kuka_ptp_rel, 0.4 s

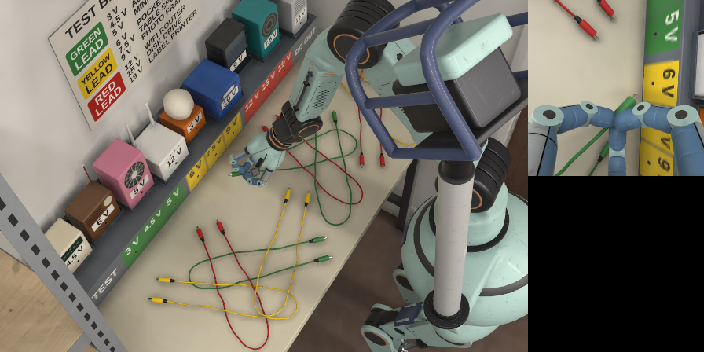R joints -4 29 128 -52 -25 80, 477 119 88, 47 37 -80, 85 -43 30, 2, tips 0 -10 133, 6 4 129, -8 6 133. Torso joints 287. Base. Camera -163 806 1541, 34 -41 -84, -83 -55 -7

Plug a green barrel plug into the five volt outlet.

PTP_REL {A1 -13.63, A2 0.70, A3 -1.17, A4 45.91, A5 1.77, A6 -20.36}
GRIP(0.0)
SET_thumb({thumb_x 0.0, thumb_y 1.1, thumb_z -0.5})
SET_index({index_x -1.0, index_y -0.2, index_z 0.1})
SET_middle({middle_x 1.4, middle_y 0.0, middle_z -0.1})
